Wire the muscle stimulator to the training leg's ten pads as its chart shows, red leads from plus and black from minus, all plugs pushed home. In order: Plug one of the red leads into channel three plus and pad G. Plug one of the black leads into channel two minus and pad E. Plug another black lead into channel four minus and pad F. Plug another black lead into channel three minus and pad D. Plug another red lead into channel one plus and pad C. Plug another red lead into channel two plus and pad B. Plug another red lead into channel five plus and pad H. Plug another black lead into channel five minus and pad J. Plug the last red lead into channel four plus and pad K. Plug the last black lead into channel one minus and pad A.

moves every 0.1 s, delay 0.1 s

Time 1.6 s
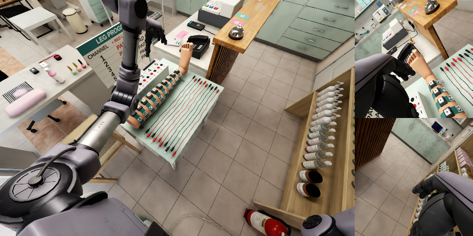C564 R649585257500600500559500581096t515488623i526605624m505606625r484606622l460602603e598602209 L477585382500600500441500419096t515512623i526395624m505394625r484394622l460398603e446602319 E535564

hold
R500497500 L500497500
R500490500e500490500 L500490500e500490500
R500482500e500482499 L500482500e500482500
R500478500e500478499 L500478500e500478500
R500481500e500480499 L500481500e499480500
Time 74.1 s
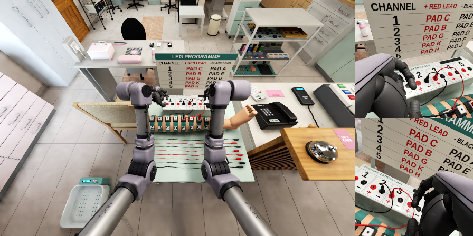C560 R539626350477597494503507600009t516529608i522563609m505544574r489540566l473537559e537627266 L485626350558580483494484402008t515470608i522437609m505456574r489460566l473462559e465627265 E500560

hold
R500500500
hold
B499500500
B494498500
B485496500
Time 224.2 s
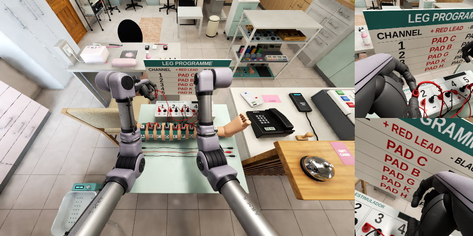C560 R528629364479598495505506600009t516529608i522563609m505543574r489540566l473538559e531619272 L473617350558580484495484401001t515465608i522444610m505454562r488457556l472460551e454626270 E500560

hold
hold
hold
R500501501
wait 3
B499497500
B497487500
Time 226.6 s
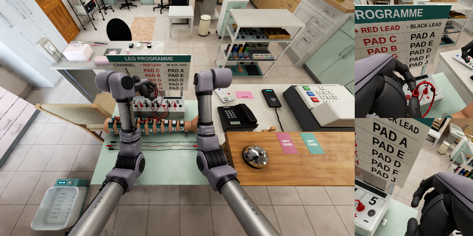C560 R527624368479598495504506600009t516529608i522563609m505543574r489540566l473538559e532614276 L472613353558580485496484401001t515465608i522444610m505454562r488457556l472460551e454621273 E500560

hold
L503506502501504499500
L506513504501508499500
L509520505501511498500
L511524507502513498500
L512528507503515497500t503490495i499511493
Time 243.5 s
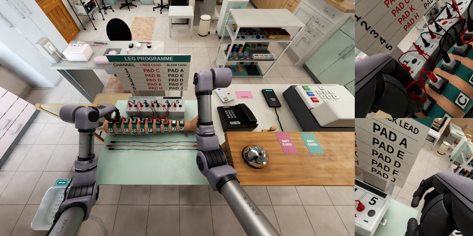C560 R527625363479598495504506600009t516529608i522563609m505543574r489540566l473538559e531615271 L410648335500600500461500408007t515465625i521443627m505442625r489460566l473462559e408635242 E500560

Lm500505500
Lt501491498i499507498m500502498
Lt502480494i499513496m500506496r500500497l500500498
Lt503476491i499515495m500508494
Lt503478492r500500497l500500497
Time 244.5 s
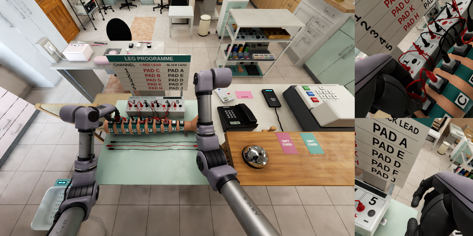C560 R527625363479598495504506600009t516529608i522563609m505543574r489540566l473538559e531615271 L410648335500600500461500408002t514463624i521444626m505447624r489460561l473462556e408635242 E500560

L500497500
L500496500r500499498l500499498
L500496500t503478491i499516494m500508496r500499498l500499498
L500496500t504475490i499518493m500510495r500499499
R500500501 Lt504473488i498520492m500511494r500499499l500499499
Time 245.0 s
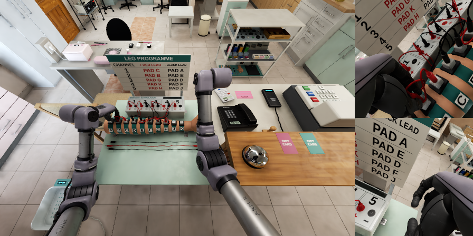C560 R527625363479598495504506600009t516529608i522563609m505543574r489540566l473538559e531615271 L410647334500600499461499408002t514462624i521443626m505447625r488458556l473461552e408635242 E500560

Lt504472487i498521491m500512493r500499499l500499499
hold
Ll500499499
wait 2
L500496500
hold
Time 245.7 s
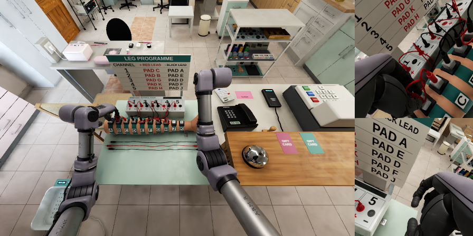C560 R527625363479598495504506600009t516529608i522563609m505543574r489540566l473538559e531615271 L410647334500600500461500408002t514462624i521443627m505447625r488457555l472460551e408635242 E500560

R500500500
L500499500
hold
hold
hold
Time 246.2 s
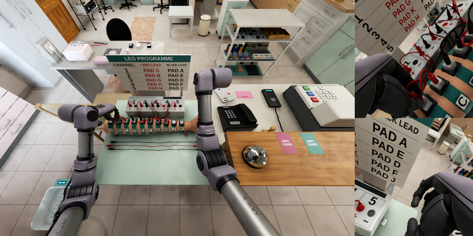C560 R527626363479598495504506600009t516529608i522563609m505543574r489540566l473538559e531615271 L410646335500600500461500408002t514462624i521443627m505447625r488457555l472460551e408635242 E500560

Lt502486495i499511496m500506497
L500500500t500499500i500501500m500501500
Lt500501500i500499500m500499500
hold
Lt500500499i500499499m500499499
Lt500500499m500498500
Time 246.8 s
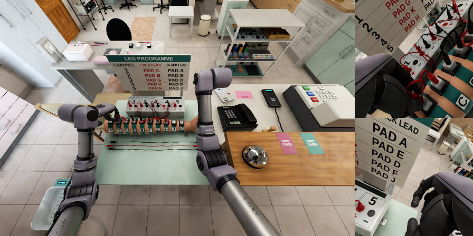C560 R527626363479598495504506600009t516529608i522563609m505543574r489540566l473538559e531615271 L410646335500600500461500408006t514464624i521441627m505445625r488457555l472460551e408635242 E500560

Lt500504500i500496500m500494500r500500501
Lt500509500i501491499m500490500r500502505l500501504
Li501492499r500503506l501503505
Lt501504500i500497499r500502507l501502506
Lm500499501r500501506l500501505
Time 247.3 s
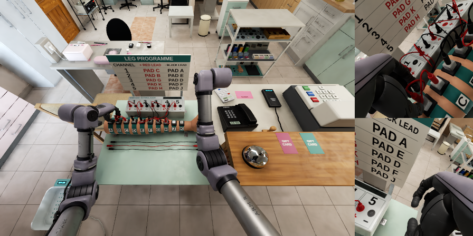C560 R527626363479598495504506600009t516529608i522563609m505543574r489540566l473538559e531615271 L410646335500600499461499408018t514470624i522435626m505438624r488459558l472461553e408635242 E500560

Li500502500r500500504
Ll500500502
hold
Lr500500501
hold
L500494500
L500483500
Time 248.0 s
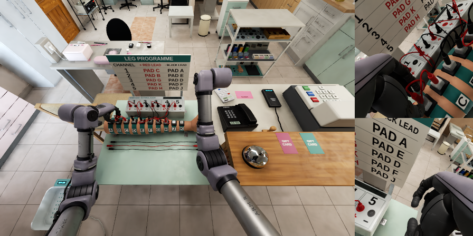C560 R527625363479598495504506600009t516529608i522563609m505543574r489540566l473538559e531615271 L410646334500600499461499408022t515472624i522435625m505435625r489460566l473462559e408635242 E500560

L499472501499500498500
L499467501495500494500
L498468501492500489500
L498474502490500486500
L497481502488500485500
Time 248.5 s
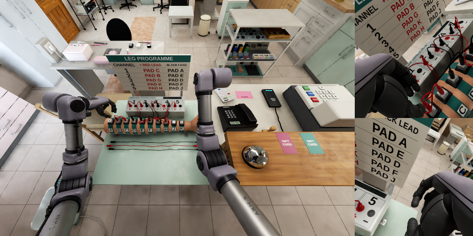C560 R527625363479598495504506600009t516529608i522563609m505543574r489540566l473538559e531615271 L410632335511599492461497408022t515472624i522435625m505435625r489460566l473462559e403628249 E500560

L498486502488500484500
L498488501488500484500
L498490501488500485500
L498490502489500485500
L498491502490500487500
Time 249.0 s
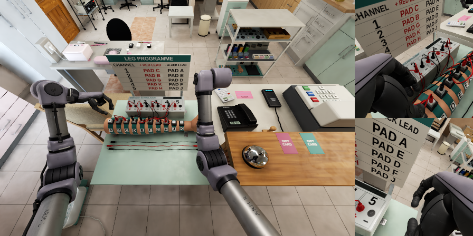C560 R527625363479598495504506600009t516529608i522563609m505543574r489540566l473538559e531615271 L410624335538588471459488410022t515472624i522435625m505435625r489460566l473462559e398617256 E500560

L499493501492500490500
L499495501494499493500
L499497500497500496500
L500499500499500498500
hold
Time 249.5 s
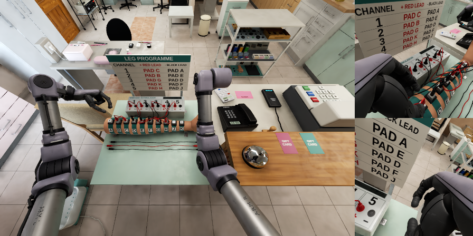C560 R527626363479598495504506600009t516529608i522563609m505543574r489540566l473538559e531615271 L410621335550578462456484411022t515472624i522435625m505435625r489460566l473462559e397611261 E500560

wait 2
Lt500504501i501494501m500503498
Lt500516503i502481503m500515486
Lt500528502i503472502m500521468
Lt500533499i503468498m500517456
Lt500525496m500507468
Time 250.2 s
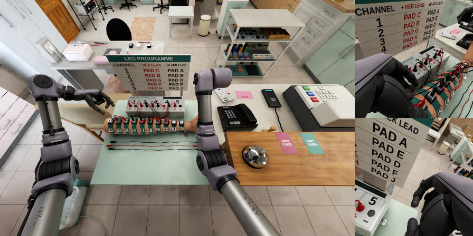C560 R527625363479598495504506600009t516529608i522563609m505543574r489540566l473538559e531615271 L410621335550578462457484411033t515482626i523422628m505446616r489460566l473462559e397611261 E500560

hold
Lm500500495
Lm500499496
hold
Lt500494501i499504501
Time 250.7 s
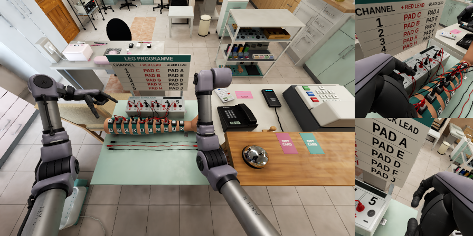C560 R527625363479598495504506600009t516529608i522563609m505543574r489540566l473538559e531615271 L410621335550578462457484411070t515512623i526396625m505457575r489460566l473462559e397611261 E500560

Lt500490501i499508501
Lt500488501i499511501
Lt500489499i499510500
Lt500489493i499510495
Lt500489488i499510490
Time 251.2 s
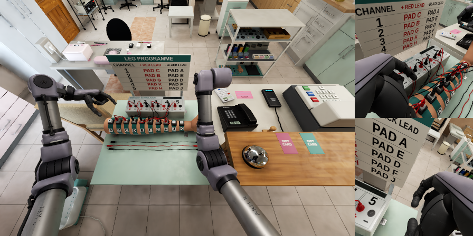C560 R527625363479598495504506600009t516529608i522563609m505543574r489540566l473538559e531615271 L410621335550578462457484411049t515497624i525409626m505457574r489460566l473462559e397611261 E500560

Lt500490486i499510487
Lt500490490i499509488
Lt500490495i499509493
Lt500490498i499510497
Lt500494500i499505500
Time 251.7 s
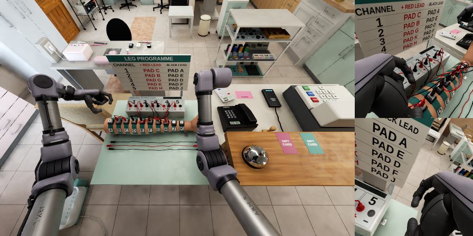C560 R527625363479598495504506600009t516529608i522563609m505543574r489540566l473538559e531615271 L410621335550578462457484411023t515480608i523426610m505457574r489460566l473462559e397611261 E500560

Li499505500
Li499504500
hold
Lt500499500
Lt500500499i500502499
Lt501494497i500507497m500500498r500500498l500500499
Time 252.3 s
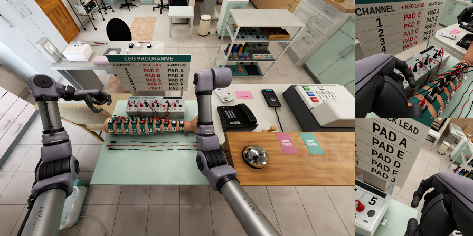C560 R527625363479598495504506600009t516529608i522563609m505543574r489540566l473538559e531615271 L410621335550578462457484411015t515475609i523434609m505457574r489460566l473462559e397611261 E500560

Lt500499500i500499500m500499500r500499500l500500501
Lt500497499i500502499m500500499r500500499l500500499
Lt499502501i500496502m500500501r500500501l500500501
Lt500501501
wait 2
Lt500499500
Lt500496499i500503499r500500499l500500499
Lt500498500i500502500r500500501l500500499
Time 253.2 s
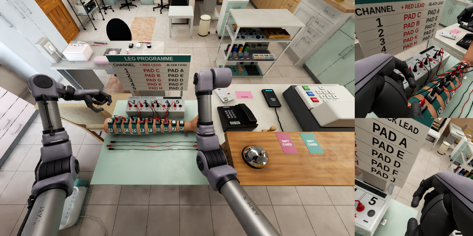C560 R527625363479598495504506600009t516529608i522563609m505543574r489540566l473538559e531615271 L410621335550578462457484411012t516473609i523434610m505456574r489460566l473462560e397611261 E500560

Lt500497499i500503499r500500499
Lt501495498i500505498m500500497r500500497l500500498
Lt500501500i500499500m500500501r500500499l500500501
Li500498501m500500501r500500501
L500502500
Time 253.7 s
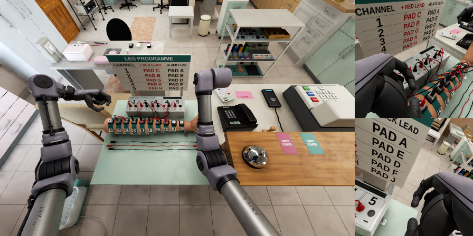C560 R527625363479598495504506600009t516529608i522563609m505543574r489540566l473538559e531615271 L410621335550578462457484411006t516469607i522438608m505457573r489460564l473462559e397611261 E500560

L500510499499500500500
L500519499
L501527500
L501533500
L500537500
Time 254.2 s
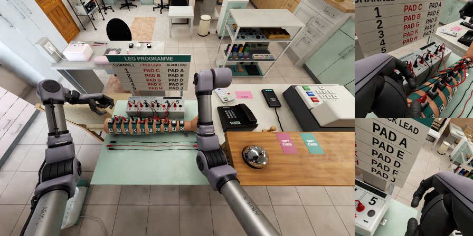C560 R527625363479598495504506600009t516529608i522563609m505543574r489540566l473538559e531615271 L410630335550577461457483411010t516471608i522436609m505456574r489460566l473462560e398613259 E500560

L499537499
L500532500
L501525500
L500517500
L499510500
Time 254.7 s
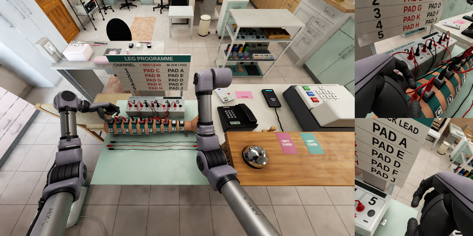C560 R527625363479598495504506600009t516529608i522563609m505543574r489540566l473538559e531615271 L410646334550577461457483411010t516471608i522436609m505456574r489460566l473462560e401618257 E500560

hold
L500501500
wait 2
L501503500
L502506501
hold
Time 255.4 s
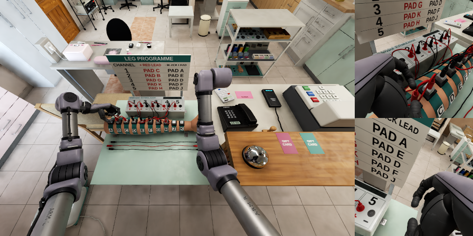C560 R527625363479598495504506600009t516529608i522563609m505543574r489540566l473538559e531615271 L410648334550577461457483411010t516471608i522436609m505456574r489460566l473462560e401619257 E500560

hold
L500500500
hold
Lt500497500i500501500
L500500500501500501500t500494500i500505500
hold
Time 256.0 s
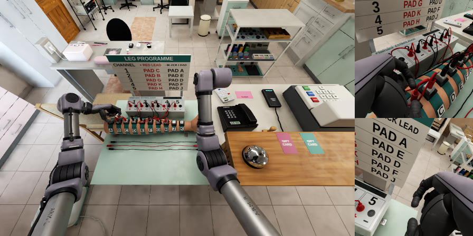C560 R527625363479598495504506600009t516529608i522563609m505543574r489540566l473538559e531615271 L411650335550577461457483411009t516471608i522436609m505456574r489460566l473462560e402619257 E500560

Li500505500
L499500500i500505500
Lt500499500i500505500
Lt500501499i500501499
Lt501497498i500503498m500500498r500500498l500500498
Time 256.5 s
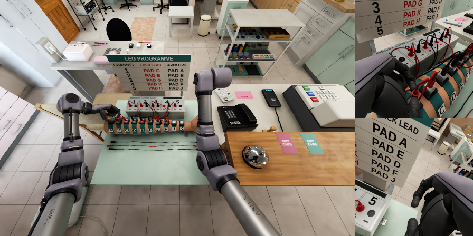C560 R527625363479598495504506600009t516529608i522563609m505543574r489540566l473538559e531615271 L410650335549578462457484411001t515466609i522443610m505456574r489460566l473462560e402620257 E500560

Lt501493496i500505496m500500497r500500497
L499500500m500500497l500500497
Lt501492497i499508496m500500497r500500497
L499500500m500500497r500500497l500500498
Lm500500497l500500498
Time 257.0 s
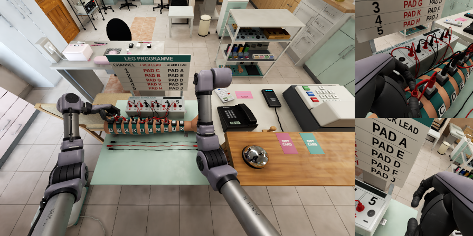C560 R527625363479598495504506600009t516529608i522563609m505543574r489540566l473538559e531615271 L410650335549578462457484411000t515465607i522443609m505456571r489460563l473462557e402620257 E500560

Lm500500497r500500497l500500498
Lm500500497l500500498
Lt502491496i499510494m500500497r500499497l500499498
L500502499t503485493i499516490m500500497l500499498
L501503498t504482490i499518487m500499498r500499499
L501505498t504481490i499519487m500499498r500499499l500499498
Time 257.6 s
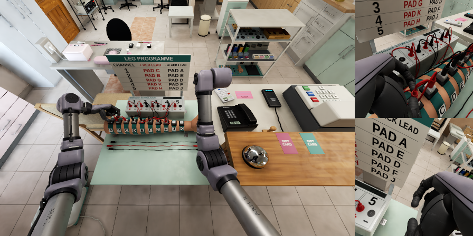C560 R527625363479598495504506600009t516529608i522563609m505543574r489540566l473538559e531615271 L410650335549578462457484411000t515464607i522443610m505456565r488459557l473461553e402620257 E500560

L501505498
L501506497r500499499l500499499
L501507496r500499499
hold
hold
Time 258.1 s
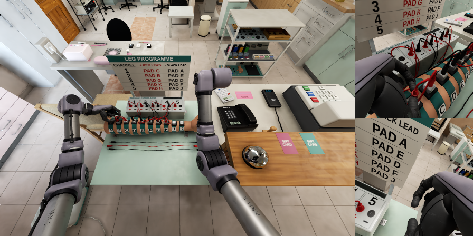C560 R529629362479598495504506600009t516529608i522563609m505543574r489540566l473538559e533619269 L413654333549578462457484411000t514464607i522443609m505455563r488457556l472460551e404624255 E500560

hold
hold
hold
hold
hold
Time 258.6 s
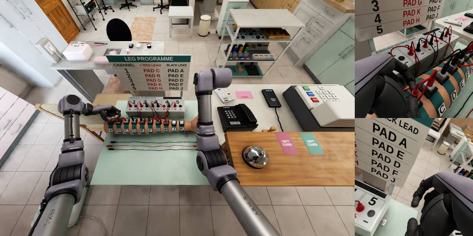C560 R529629362479598495504506600009t516529608i522563609m505543574r489540566l473538559e533619269 L413655333549578462457484411000t514464607i522443609m505455563r488457556l472460551e404624255 E500560

hold
hold
hold
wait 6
Lt506481491i499519486l500499500
hold
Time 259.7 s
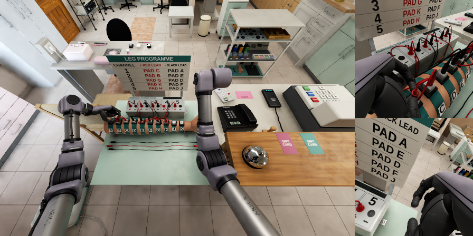C560 R527625363479598495504506600009t516529608i522563609m505543574r489540566l473538559e531615271 L411651334549578462457484411000t514464607i522444609m505455563r488457556l472460551e402621256 E500560

hold
L501505498
L502506498
L502507498
L502508497
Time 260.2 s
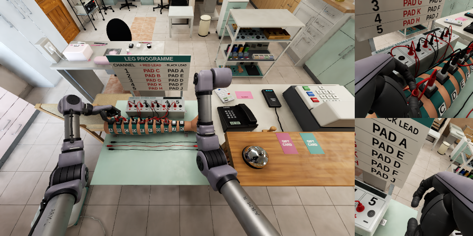C560 R529629362479598495504506600009t516529608i522563609m505543574r489540566l473538559e533619269 L413655333549578462457484411000t515464608i522444609m505455563r488457556l472459551e404624255 E500560

L502508496
L502509496
L502509496
hold
hold
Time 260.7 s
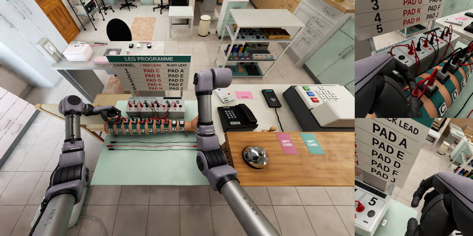C560 R529629362479598495504506600009t516529608i522563609m505543574r489540566l473538559e533619269 L413656333549579462457484411000t516464608i522444609m505455563r488457556l472459551e404625254 E500560

L502507496
L502508496
L503509496
L503510496
Lt503480489i499519488
hold
L503509495
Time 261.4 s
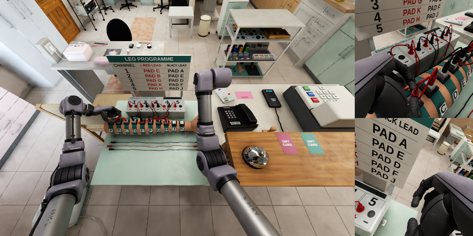C560 R529629362479598495504506600009t516529608i522563609m505543574r489540566l473538559e533619269 L413656333549579463457485411000t516465608i522444609m505455563r488457556l472459551e404625254 E500560

hold
Lt503481489i499518488
L503508495t502486493i499513492m500500502r500501502l500501501
L503506495t501497498i500502498m500501507r500501505l501502505
L502504495t500504501i500494501m500500508r500502509l500501506
L502502496t500506501i500493501m500500506r500502508l500501505
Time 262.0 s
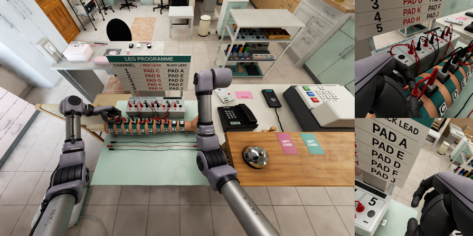C560 R529629362479598495504506600009t516529608i522563609m505543574r489540566l473538559e533619269 L413656333549579463457484411000t515465607i522443608m505456566r488458558l472461553e404625254 E500560

L502499498t500507502i500493501m500500505r500501505l500501504
L501495501t500503501i500497501
L500492500r500500501
L500488500i500501500
L500481500
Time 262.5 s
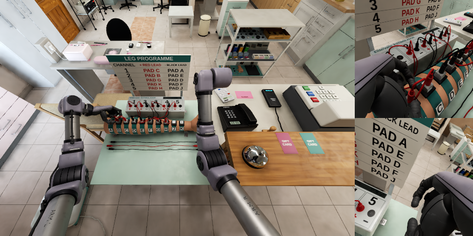C560 R527625363479598495504506600009t516529608i522563609m505543574r489540566l473538559e531615271 L411651333549578462457484411010t515471609i522436610m505456574r489460566l473462559e401621255 E500560

L501474502501499501500
L503472505502495504500
L506473509503491508500
L508478511505489510500
L509482512505489511500
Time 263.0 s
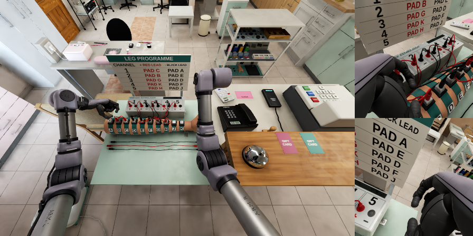C560 R527625363479598495504506600009t516529608i522563609m505543574r489540566l473538559e531615271 L413637336545584469467484407009t515471609i522437610m505456574r489460566l473462559e400621255 E500560

L509485511505488511500
L510484512505488511500
L509486511505488511500
L509486512505489511500
L508488510504490510500
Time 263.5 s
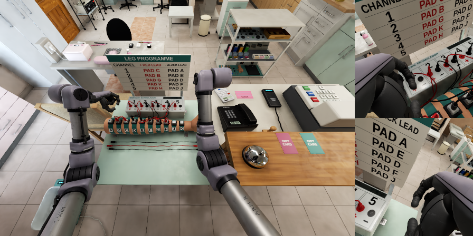C560 R527625363479598495504506600009t516529608i522563609m505543574r489540566l473538559e531615271 L417630343532594486491489401009t515471609i522437610m505456574r489460566l473462559e410624257 E500560

L507490508503491509500
L506492507503493507500
L504494505502496505500
L502497502501498503500
hold
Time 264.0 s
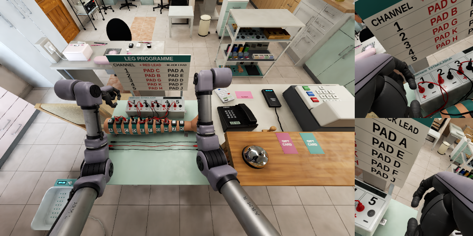C560 R527625363479598495504506600009t516529608i522563609m505543574r489540566l473538559e531615271 L419625347522597495505494400009t515471609i522437610m505456574r489460566l473462559e421626262 E500560

hold
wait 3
B498502500
B490507500
B479513500
L499501499 B468519500
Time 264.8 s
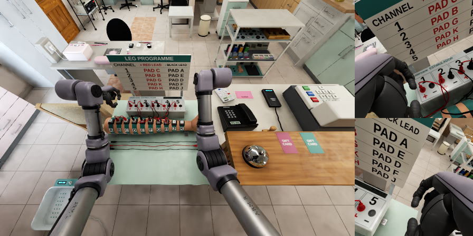C560 R526624368479598495504506600009t516529608i522563609m505543574r489540566l473538559e531614275 L419624351521598495505494400009t515471609i522437610m505456574r489460566l473462559e422625266 E500560

B459525500
B452529500
B446533500
B444534500
B444534500
